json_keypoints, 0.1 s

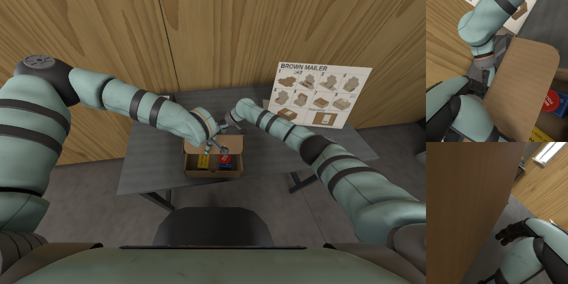R 501 -16 854, -8 9 -99, 2 100 9, 77, tips 13 -6 104, 18 84 105, 4 84 105. L 385 6 986, -5 10 -99, -93 37 9, 80, tips 12 7 104, 17 -88 104, 4 -85 105. Base. Head 0 53. Camera 101 0 1423, 55 0 -83, 0 -100 0
{"right": {"points": [511.3, -26.0, 973.3, 500.1, -64.0, 850.0, 502.5, 33.0, 858.3], "thumb": [12.8, -5.6, 104.4], "index": [18.0, 84.4, 105.3], "middle": [3.5, 84.4, 105.2]}, "left": {"points": [391.0, -5.5, 1104.9, 338.2, 24.4, 989.9, 431.0, -12.5, 981.4], "thumb": [11.9, 6.5, 104.3], "index": [16.8, -88.0, 104.3], "middle": [3.9, -84.6, 104.8]}, "base": [0.0, 0.0, 0.000], "head": [0.001, 0.920]}

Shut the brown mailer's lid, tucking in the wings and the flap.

{"right": {"points": [511.6, -26.0, 973.6, 500.2, -64.0, 850.3, 502.6, 33.2, 858.7], "thumb": [12.8, -5.7, 104.4], "index": [18.0, 84.6, 105.3], "middle": [3.6, 84.6, 105.1]}, "left": {"points": [376.0, -5.8, 1087.6, 340.1, 21.8, 968.1, 421.7, -10.5, 968.4], "thumb": [12.6, 5.6, 105.0], "index": [17.7, -83.1, 105.3], "middle": [3.9, -84.4, 104.8]}, "base": [-0.1, -0.1, 0.000], "head": [0.000, 0.920]}
